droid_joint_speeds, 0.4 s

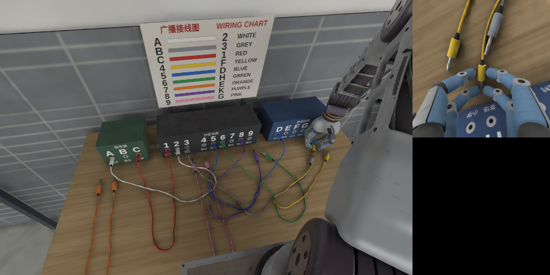R joints 40 54 93 0 33 -108, 708 -384 17, 0 1 -100, 37 93 0, 18, tips 19 -17 145, 18 17 145, -18 10 143, -18 -10 143. Torso joints 486. Base. Head -10 47. Camera 251 176 637, 67 -12 -73, -17 -99 0

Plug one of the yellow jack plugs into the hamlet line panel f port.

[0.03, -0.12, 0.18, -0.04, 0.02, 0.01, 0.84, 0.000, -0.003, 0.001, 0.000, 0.000, 0.003, 0.000, 0.014, 0.004, 0.000, -0.013, 0.003, 0.000, 0.000, 0.000, 0.000, 0.00, 0.00]
